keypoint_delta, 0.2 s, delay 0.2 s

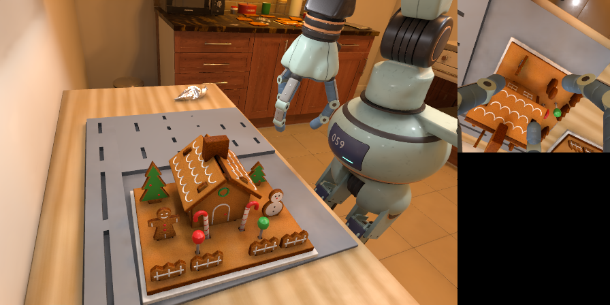R 146 229 490, -5 100 7, 35 8 -93, 70, tips 0 -43 147, 37 22 147, -37 21 147. Base. Camera 447, 5 55 83, 100 -10 0

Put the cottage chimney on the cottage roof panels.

done
